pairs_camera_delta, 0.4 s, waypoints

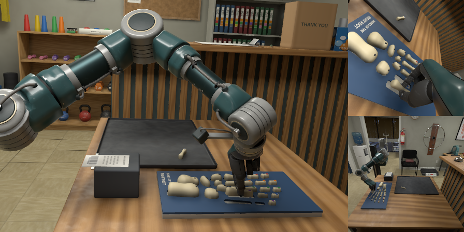R 156 172 789, 10 96 25, 1 -25 97, 0, tips 15 35 124, 16 57 126, 6 44 66, -10 41 59, -21 41 53. Base. Camera 413, 6 -97 -26

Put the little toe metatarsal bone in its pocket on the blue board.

position x=+0 y=+4 z=+3 rotation rx=+0.1 ry=+0.4 rz=+0.6 grip=+1 thumb thumb_x=+0 thumb_y=+7 thumb_z=-2 index index_x=+1 index_y=-7 index_z=-2 middle middle_x=+0 middle_y=+0 middle_z=+0 ring ring_x=+0 ring_y=+0 ring_z=+0 little little_x=+0 little_y=+0 little_z=+0 | base forward=+0 left=+0 turn_left=+0.0
